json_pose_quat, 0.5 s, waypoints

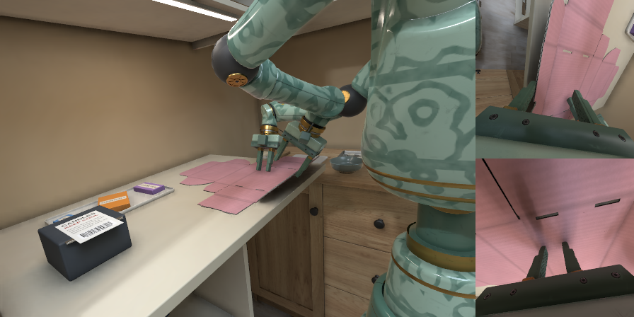R 522 -131 878, -3 41 -91, -100 -9 -1, 29. L 374 -57 927, 55 3 -84, 84 6 55, 71. Base. Camera 2 574 1145, 65 -72 -25, -75 -65 -10
{"right": {"position": [0.522, -0.131, 0.878], "rotation": [0.145, -0.721, 0.660, 0.154], "gripper": 0.029}, "left": {"position": [0.374, -0.057, 0.927], "rotation": [0.196, 0.654, 0.700, 0.207], "gripper": 0.071}, "base": [0.000, 0.000, 0.000]}

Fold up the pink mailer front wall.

{"right": {"position": [0.518, -0.132, 0.866], "rotation": [0.138, -0.722, 0.660, 0.156], "gripper": 0.030}, "left": {"position": [0.442, -0.054, 0.928], "rotation": [0.059, 0.679, 0.728, 0.067], "gripper": 0.042}}
